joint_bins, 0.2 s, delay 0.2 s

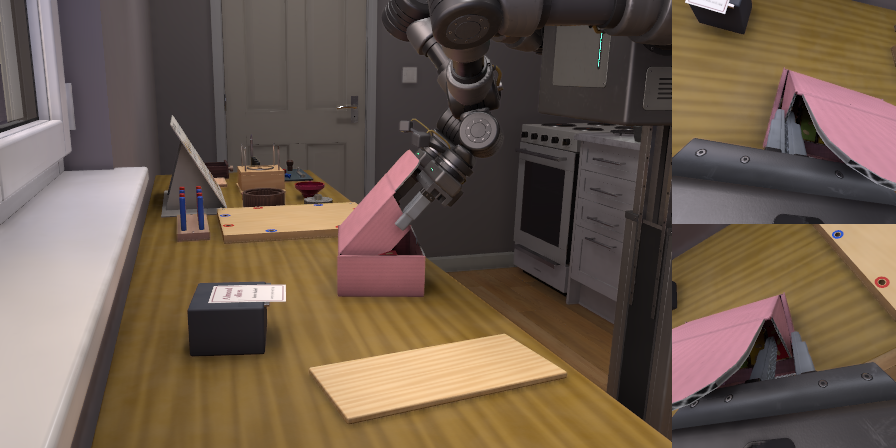R joints 99 -13 -139 125 -79 -45 66, 471 -111 942, 65 -7 -76, -15 -99 -3, 22. L joints 93 3 -127 122 -74 -54 31, 495 98 941, 65 -7 -76, -7 -100 4, 2. Torso joints 815. Camera 741 1196 1206, -11 -97 -23, -99 11 0

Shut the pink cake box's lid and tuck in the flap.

138 135 142 137 135 145 114 51 128 127 127 129 127 127 130 3 128
